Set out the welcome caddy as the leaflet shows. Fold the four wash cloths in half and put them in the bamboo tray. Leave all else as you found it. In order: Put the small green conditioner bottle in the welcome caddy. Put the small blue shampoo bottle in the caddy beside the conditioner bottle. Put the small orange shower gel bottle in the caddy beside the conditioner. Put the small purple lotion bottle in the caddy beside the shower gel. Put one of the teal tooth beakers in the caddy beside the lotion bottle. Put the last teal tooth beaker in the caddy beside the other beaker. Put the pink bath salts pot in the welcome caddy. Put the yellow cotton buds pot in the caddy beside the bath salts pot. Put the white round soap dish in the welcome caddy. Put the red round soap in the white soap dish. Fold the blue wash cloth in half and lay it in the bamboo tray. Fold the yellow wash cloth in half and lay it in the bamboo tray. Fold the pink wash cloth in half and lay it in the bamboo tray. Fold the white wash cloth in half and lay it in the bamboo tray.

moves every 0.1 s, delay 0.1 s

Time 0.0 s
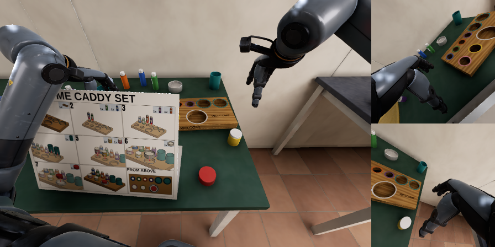C545 R552562347500600500525500597096t517487622i529606624m506607625r482607621e612545272 L431574355500600500475501403096t517513622i529394623m506393625r482393621e389588276 E515545

hold
E510497
E536490
E569480
E598472
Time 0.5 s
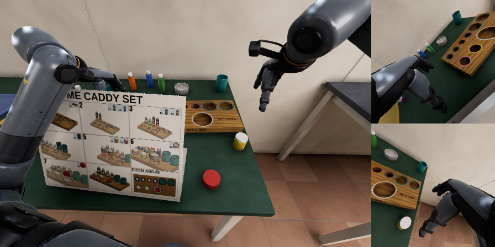C543 R560562343500600500532500595096t517487622i529606624m506607625r482607621e615545263 L440575360500600500468501405096t517513622i529394623m506393625r482393621e392589284 E519544

E610469
E603471
E576479
hold
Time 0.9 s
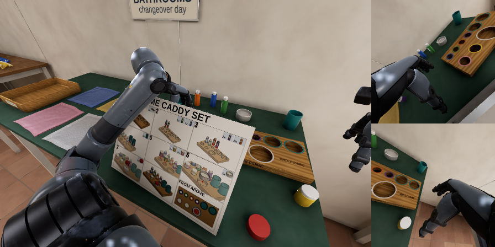C536 R602565305500600500570500572096t517487622i529606624m506607625r482607621e618548210 L501577372501600500431501428096t517513622i529394623m506393625r482393621e425591324 E544537

hold
hold
hold
hold
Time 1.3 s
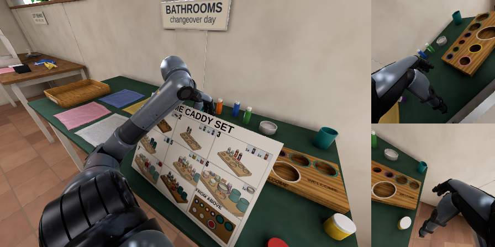C535 R609565294500600500577500564096t517487622i529606624m506607625r482607621e615548198 L515578371501600500424501435096t517513622i529394623m506393625r482393621e435592331 E550535

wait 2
R500499500 L500499500
R500496500e500496500 L500496500e500496500
R500491500e500491500 L500491500e500491500
R500487500e500487500 L500487500e500487500
R500483499e500483500 L500483499e500483500
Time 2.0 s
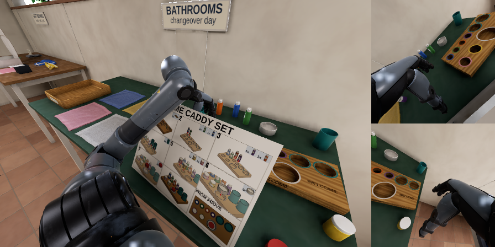C535 R609565294500600500577500564096t517487622i529606624m506607625r482607621e615548198 L515578371501600500424501435096t517513622i529394623m506393625r482393621e435592331 E550535

R500479499e500480500 L500479499e500480500
R500476500e500477500 L500476500e501477501
R499475500e500477501 L500474500e501476502
R500475500e500477501 L500475500e501477502
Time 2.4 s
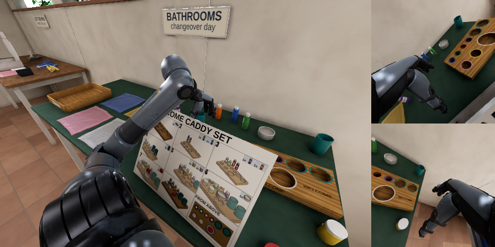C535 R609564294500600500577500564096t517487622i529606624m506607625r482607621e615546198 L516577371501600500424501435096t517513622i529394623m506393625r482393621e436590332 E550535

R500478500e500479500 L499478500e500479500
R500480500e500479500 L500480500e500480499
R500479500e500479500 L500479500e500479499
R500477500e500477500 L500477500e500477500
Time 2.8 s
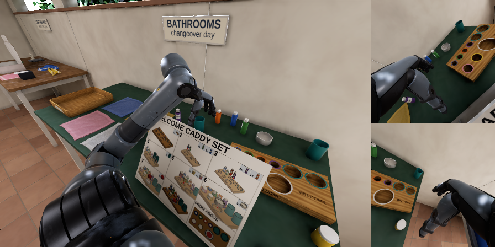C535 R609564294500600500577500564096t517487622i529606624m506607625r482607621e615547198 L515576371501600500424501435096t517513622i529394623m506393625r482393621e436591332 E550535

R500476499e500477500 L500476500e500477501
R500479499e500479500 L500478500e500479500
R500479500e500479500 L500479500e500479500
R500479500e500479500 L500480499e499479499
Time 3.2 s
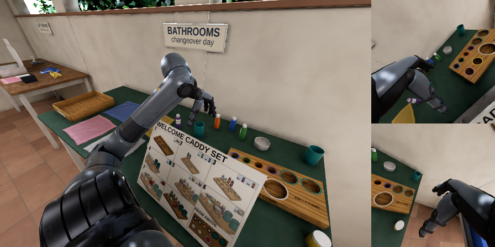C535 R609564294500600500577500564096t517487622i529606624m506607625r482607621e615548198 L516576371501600500424501435096t517513622i529394623m506393625r482393621e436591332 E550535

R500478500e500478500 L500479500e499478500
R500480500e500479500 L500479500e500479500
R500479500e500479500 L500478500e500479500
R500480500e500479500 L500479499e500480499
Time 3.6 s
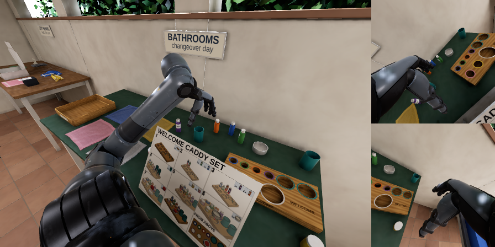C535 R609564294500600500577500564096t517487622i529606624m506607625r482607621e615547198 L516576371501600500424501435096t517513622i529394623m506393625r482393621e436591332 E550535

R500478500e500478500 L500478500e500478500
R500477499e500478500 L500478500e500478500
R500477499e500478500 L500478500e500478500
R500478500e500478500 L500478500e500478500
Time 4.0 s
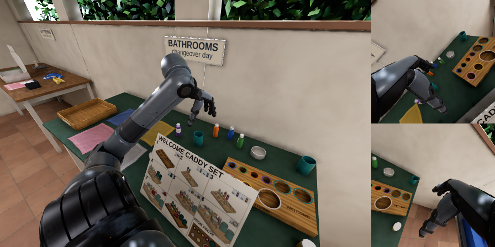C535 R609564294500600500577500564096t517487622i529606624m506607625r482607621e615546198 L516576371501600500424501435096t517513622i529394623m506393625r482393621e436590332 E550535

R500479500e500478500 L500478500e500478500
R500479500e500478500 L500478500e500479500
R500479500e500479500 L499479499e500479500
R500479500e500479500 L500480499e499480500
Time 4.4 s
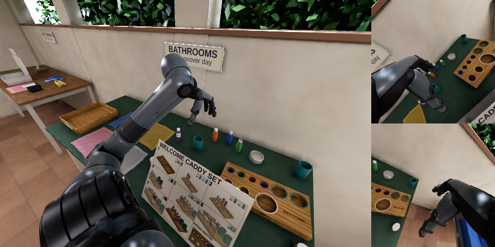C535 R609564294500600500577500564096t517487622i529606624m506607625r482607621e615546198 L516576371501600500424501435096t517513622i529394623m506393625r482393621e436590332 E550535

R499480500e500480500 L500481500e500480500
R500482500e500481500 L500482500e500481499
R500485500e500483499 L500484500e499483497
R500489500e500486499 L500489500e498486497
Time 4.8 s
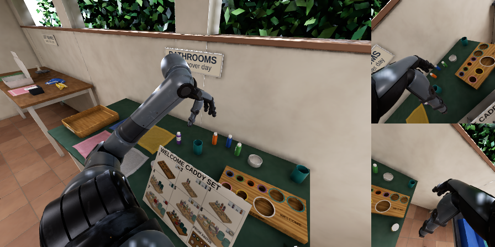C535 R609564294500600500577500564096t517487622i529606624m506607625r482607621e615547198 L516576371501600500424501435096t517513622i529394623m506393625r482393621e436591332 E550535

R500493499e500492499 L500493500e498493498
hold
hold
hold
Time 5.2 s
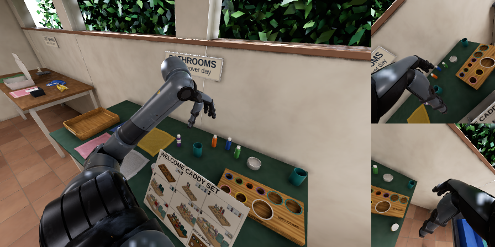C535 R609566294500600500577500564096t517487622i529606624m506607625r482607621e615548198 L516578371501600500424501435096t517513622i529394623m506393625r482393621e435592331 E550535

hold
hold
E496502
E476511
E445527
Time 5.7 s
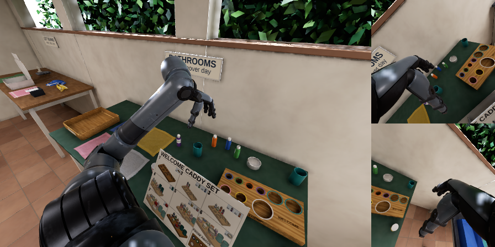C535 R609565295500600500576500565096t517487622i529606624m506607625r482607621e615548199 L514578371501600500424501435096t517513622i529394623m506393625r482393621e435592330 E550535

E414543
E395553
E396552
E416542
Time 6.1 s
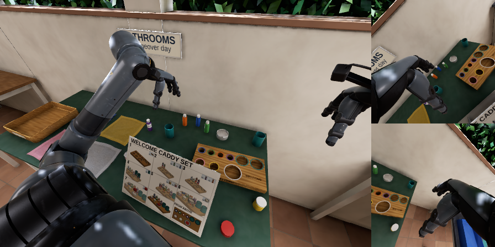C545 R580562330500600500549500587096t517487622i529606624m506607625r482607621e619545242 L465574369500600500451501413096t517513622i529394623m506393625r482393621e404588303 E529545

hold
hold
hold
hold
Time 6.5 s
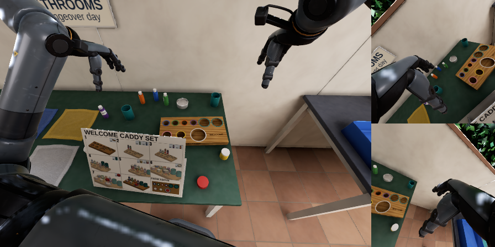C552 R556560347500600500528500596096t517487622i529606624m506607625r482607621e614543270 L435572359500600501472501404096t517513622i529394623m506393625r482393621e390586281 E516552

hold
hold
hold
B502500500
B511500500
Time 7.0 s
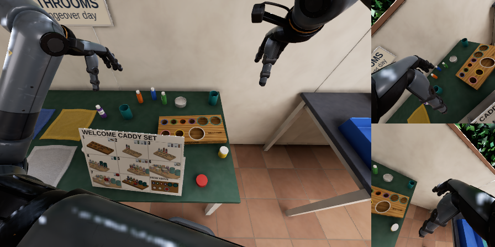C552 R555560347500600500528500596096t517487622i529606624m506607625r482607621e613543270 L434572359500600501473501404096t517513622i529394623m506393625r482393621e390586281 E516552

R500500501 B524500500
B532500501
B529500501
B517500500
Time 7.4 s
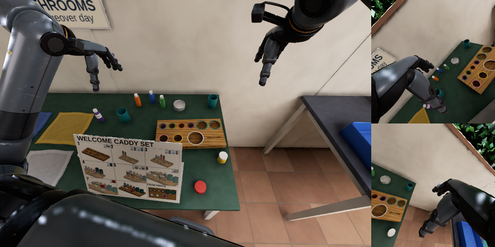C552 R555560347500600500528500596096t517487622i529606623m506607625r482607621e613543269 L434573358500600500473500404096t517513622i529394623m506393625r482393621e390586280 E516552

B505500493
B499500478
L497495485 B498500459
R501496490 L501497491 B499500443
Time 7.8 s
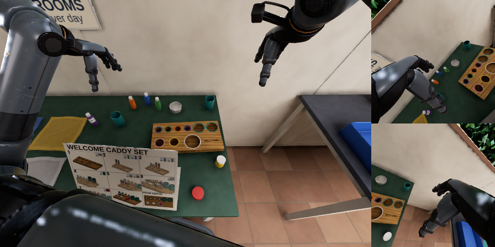C552 R555559346501600500528500596096t517487622i529606623m506607625r482607621e614543270 L434572358501600501473501404096t517513622i529394623m506393625r482393621e391586281 E516552

L505500503 B500500434
R506506510 B501500432
B501500435
B500500444
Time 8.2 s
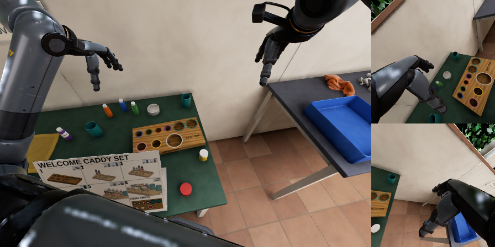C552 R555561347500600499528501596096t517487622i529606623m506607625r482607621e613543268 L434573358500600500473500404096t517513622i529394623m506393625r482393621e389586279 E516552

B500500458
B500500476
R498499499 L498499498
R497502505 L497502503
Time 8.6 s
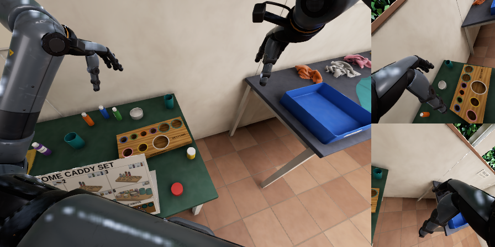C551 R555559347500600500528500596096t517487622i529606623m506607625r482607621e613543272 L434572359500600501473501404096t517513622i529394623m506393625r482393621e389586283 E516552

hold
hold
hold
hold
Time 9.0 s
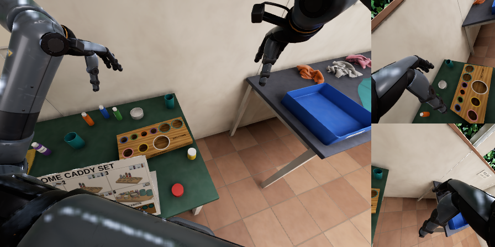C552 R555560347500600499528500596096t517487622i529606623m506607625r482607621e614543270 L434573358500600500473500404096t517513622i529394623m506393625r482393621e390586280 E516552

hold
hold
hold
hold
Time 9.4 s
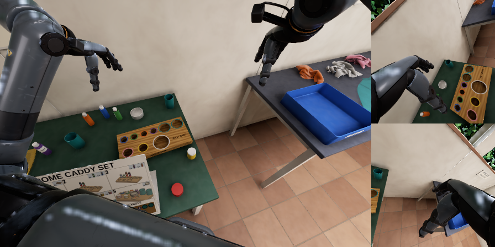C552 R555560347500600500528500596096t517487622i529606623m506607625r482607621e613543270 L434572359500600500473501404096t517513622i529394623m506393625r482393621e390586281 E516552

hold
Lr500505501
Lr502527499
Lr505559478
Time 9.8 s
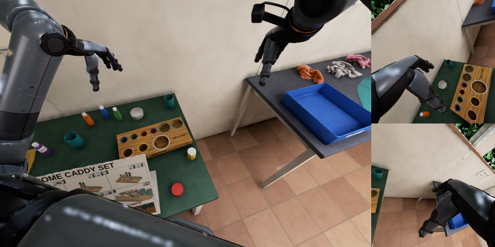C552 R555560347500600500528500596096t517487622i529606623m506607625r482607621e613543271 L434572359500600501473501404096t517513622i529394623m506393625r482397622e390586281 E516552

Lr504558453
Lr502534450
hold
Lr500500490
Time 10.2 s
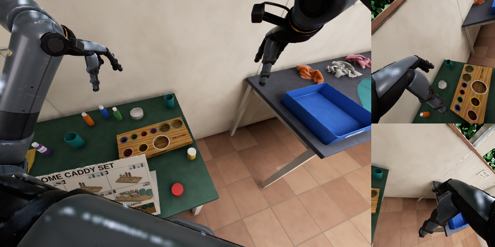C552 R555560347500600500528500596096t517487622i529606623m506607625r482607621e613543270 L434572359500600500473501404096t517513622i529394623m506393625r487460570e390586281 E516552

Lr500500496
Le496495497
Le486482489
Le479470483
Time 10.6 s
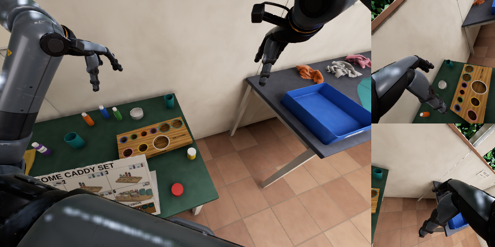C552 R555560347500600500528500596096t517487622i529606623m506607625r482607621e613543270 L434572359500600500473501404096t517513622i529394623m506393625r487460567e389586280 E516552

L499500499e478465480
Le481464481
Le485464483
Le488464484
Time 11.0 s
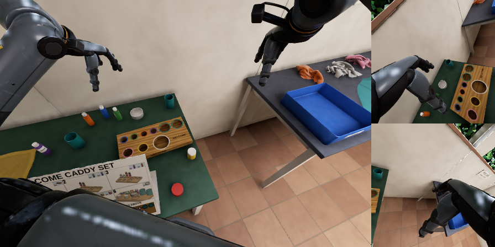C552 R555560347500600500528500596096t517487622i529606623m506607625r482607621e613543271 L434572359500600501472501404096t517513622i529394623m506393625r487460567e381571273 E516552

Le491465485
Le493467485
Le495469487
Le498472489
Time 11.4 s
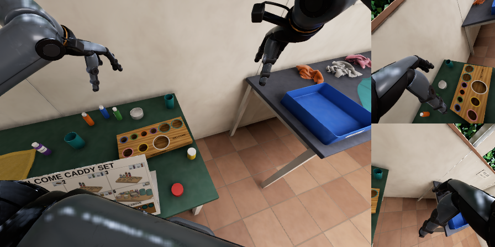C552 R555560347500600500528500596096t517487622i529606623m506607625r482607621e613543270 L434572359500600501472501404096t517513622i529394623m506393625r487460567e376556266 E516552

Le499475491
Le500476492
L500500500e501477493
Le502479494
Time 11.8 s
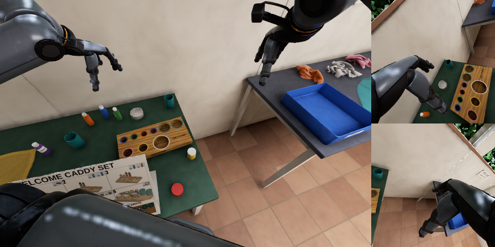C552 R555560347500600500528500596096t517487622i529606623m506607625r482607621e613543270 L434572359500600501472501404096t517513622i529394623m506393625r487460567e376545262 E516552

hold
Le501493498
hold
hold
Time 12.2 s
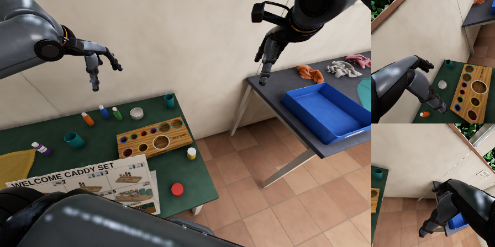C552 R555560347500600500528500596096t517487622i529606623m506607625r482607621e613543270 L434572359500600501472501404096t517513622i529394623m506393625r487460567e376538261 E516552

hold
L497505503500498500500
L494511506500497500500e499508503
L490517510500495500500t500495502i500502501m500502501e499511505
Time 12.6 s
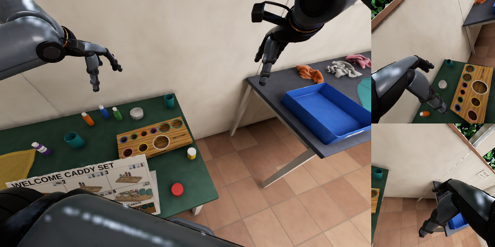C552 R555560347500600500528500596096t517487622i529606623m506607625r482607621e613543271 L433574360500600501474501403096t517513622i529394623m506393625r487460567e376538261 E516552

L487521514500494500500t500498501m500502500e500508506
L484526517500493500500t500496501m500502500e501502506
L483529518500492500500t500489503i500506502m500507500r500500497e502499508
L483530518500492500500t500498501i500502501m500499500r500499500e502499509
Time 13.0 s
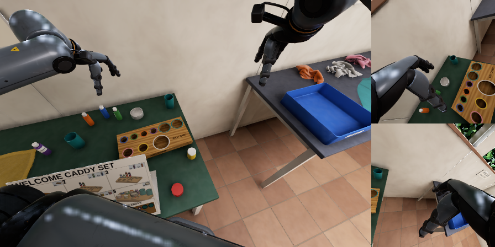C552 R555560347500600500528500596096t517487622i529606623m506607625r482607621e613543270 L428583366500600500483500401096t517509623i529396624m506396625r487460566e377541263 E516552

L483529519500492500500i500501500m500501500r500500501e503499512
L482529519500492500500e504493512
L482529519501492501500t500501500i500500499m500502500
L482530518501492501500t500497501m500501500
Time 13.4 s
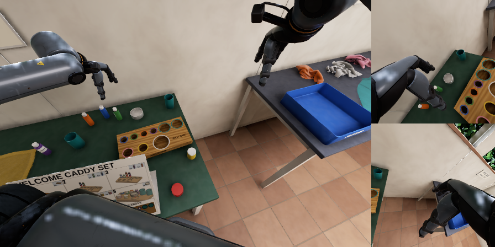C552 R555560347500600500528500596096t517487622i529606623m506607625r482607621e613543270 L419598375500600500496500400091t517508623i528402626m506398625r487460567e379538269 E516552

L483529518500491500500t500492502i500499500m500502500r500499498
L484527517500492500500t500501500i500496499m500500499r500499500
L486524515501493500500t500495501i500499500m500504500r500500499
L490519512501495500500t500503499i500498499m500502500r500500501
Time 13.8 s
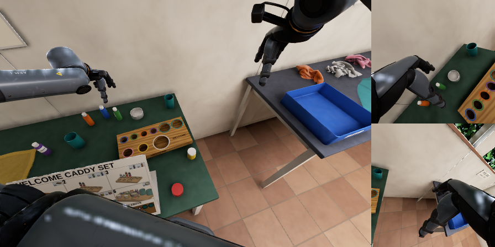C552 R555560347500600500528500596096t517487622i529606623m506607625r482607621e613543270 L412610383500600500508500400087t517504624i528401626m506399624r487459566e384529278 E516552

L493513508500496500500t500497501m500503501
L496506504t500489502i500504501m500506501r500500498
Lt500502500i500499500m500501500r500500501
Lt500497500i500502500m500502499r500500499
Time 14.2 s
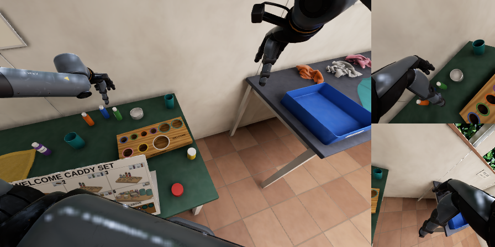C552 R555560347500600500528500596096t517487622i529606623m506607625r482607621e613543270 L410613385500600499511499401078t517498626i528402626m506405625r487459565e388525283 E516552

Lt500492501i500504501m500504500r500500497
Lt500489501m500505500r500500497
Lt500509498i500497499m500495500r500500502
L499503502t500512497i500496498m500495499
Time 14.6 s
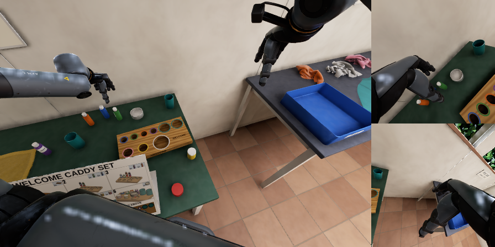C552 R555560347500600500528500596096t517487622i529606623m506607625r482607621e613543270 L410613385500600500511500401072t517494626i528405627m506407625r487460564e388526283 E516552

L495508504500498500500t500508499i501495499m500498500r500500502
L491515508500496500500t500503499i500498499m500502500r500500501e517489519
L488522513500494500500t500498499i500503499e525489527
L487525515500494500500i499510499m500505500e524497528
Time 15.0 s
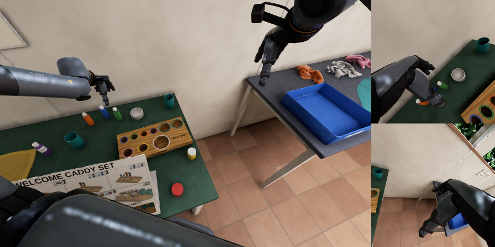C552 R555560347500600500528500596096t517487622i529606623m506607625r482607621e613543271 L407619389500600500517500401083t517502624i528402626m506405625r487460567e395522291 E516552

L487526514501494500500t500498500e520506525
L488524513501494500500t500496500i500501499m500505500e526504527
L491517509t500495500i500504500m500505500e529500525
L496506504500498500500
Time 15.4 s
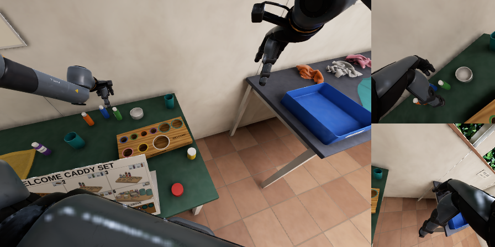C552 R555560347500600500528500596096t517487622i529606623m506607625r482607621e613543270 L403628394500600500523500403073t517499624i528408624m506410625r487460567e403523299 E516552

Lt500496500
Lt500495500i500503500m500503499
Lt500499500i500501500m500501500
Lt500499500
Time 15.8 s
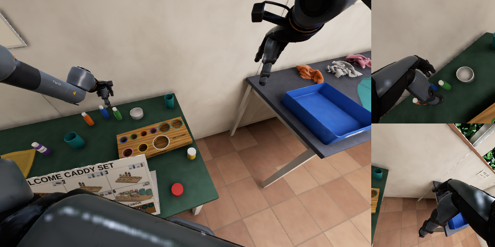C552 R555560347500600500528500596096t517487622i529606623m506607625r482607621e613543271 L402629394500600500525500403063t517493624i527414625m506414624r487460567e407522303 E516552

Lm500499500
L499499501m500499500
L496495501501500501500
L490489502502499501500
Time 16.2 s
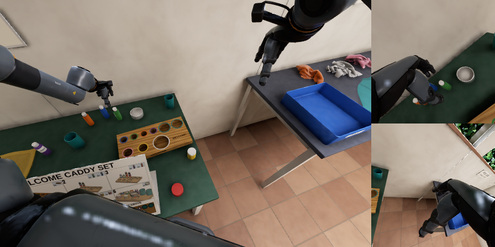C552 R555560347500600500528500596096t517487622i529606623m506607625r482607621e613543270 L402629394500600500525500403064t517493624i527414625m506413624r487460567e407522303 E516552

L483484503503498501500
L476479504504497501500
L471475504505496501500
L467472503506495500500
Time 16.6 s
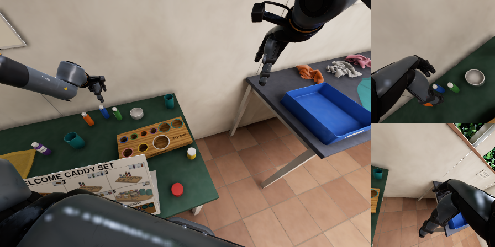C552 R555560347500600500528500596096t517487622i529606623m506607625r482607621e613543270 L392620396498600506529506404064t517493624i527414625m506413625r487460567e404519298 E516552

L464471501507495500500
L462472498507495500500
L461475495506494499500
L462480493506494498500e480503478
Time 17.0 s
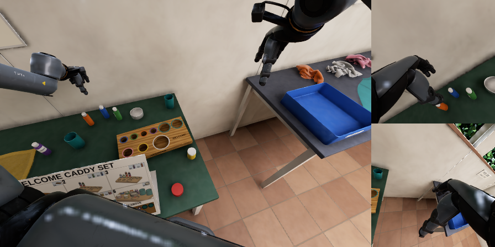C552 R555560347500600500528500596096t517487622i529606623m506607625r482607621e613543270 L378609396498599515535514407064t517493624i527414625m506413625r487460567e398518292 E516552

L464486491506494497500e477509476
L466494490505494497500e478514478
L470501490504494497500e480518481
L475509491503494497500e482521484
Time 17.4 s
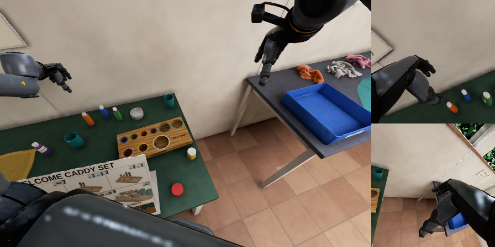C552 R555560347500600500528500596096t517487622i529606623m506607625r482607621e613543270 L361605392501597523545520413064t517493624i527414625m506413625r487460567e387523281 E516552

L481516494501494497500e484526489
L488523497500495498500e486530493
L497529500498497499500e489532498
L507532504497498499500e493532504
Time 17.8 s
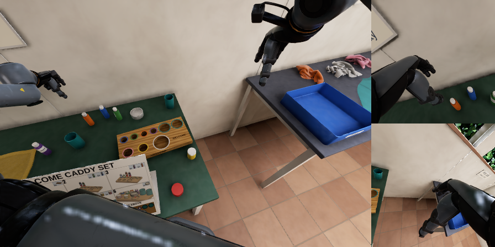C552 R555560347500600500528500596096t517487622i529606623m506607625r482607621e613543270 L355612390503597524552519416064t517493624i527414625m506413625r487460567e383532278 E516552

L516534507496500498500e497531509
L525534511495502498500e500531511
L532531514494503499500e503530515
L536527515494504501500e505526519
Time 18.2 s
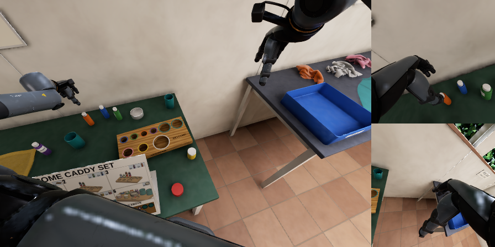C552 R555560347500600500528500596096t517487622i529606623m506607625r482607621e613543270 L363627394506598517551511415064t517493624i527414625m506413625r487460567e381545281 E516552

L538523516494505501500e509521518
L537519516494505502500e511518520
L536515514495505502500e510517519
L533511513495506503500e511511517
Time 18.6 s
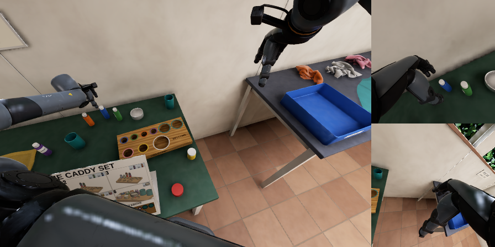C552 R555560347500600500528500596096t517487622i529606623m506607625r482607621e613543270 L381638401505600507544504410064t517493624i527414625m506413625r487460567e385557291 E516552

L530508511496505503500e510510515
L524503510497504503500e509506512
L518504506497504502500e507506509
L512500505e505501507
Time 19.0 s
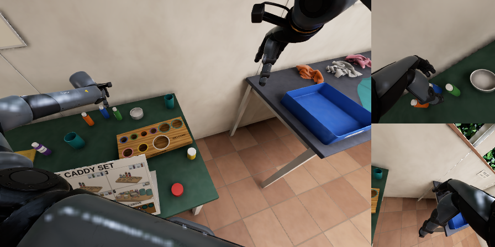C552 R555560347500600500528500596096t517487622i529606623m506607625r482607621e613543270 L391640404501600501538501408064t517493624i527414625m506413625r487460567e389560296 E516552

L507501502499501501500
L503500501
hold
hold
